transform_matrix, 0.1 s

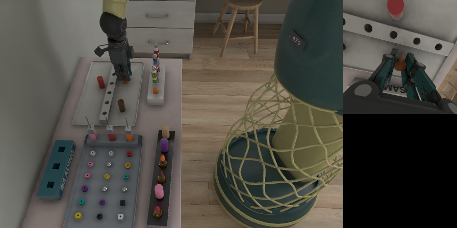R 630 -347 48, -1 0 -100, -42 -91 1, 19. Camera 716 446 796, -20 -57 -79, -94 34 0
matrix: 0.909 -0.416 -0.010 0.630 -0.416 -0.910 -0.004 -0.347 -0.008 0.008 -1.000 0.048; gripper: 0.019

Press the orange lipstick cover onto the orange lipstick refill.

matrix: 0.909 -0.416 -0.010 0.630 -0.416 -0.909 -0.004 -0.347 -0.007 0.008 -1.000 0.049; gripper: 0.000
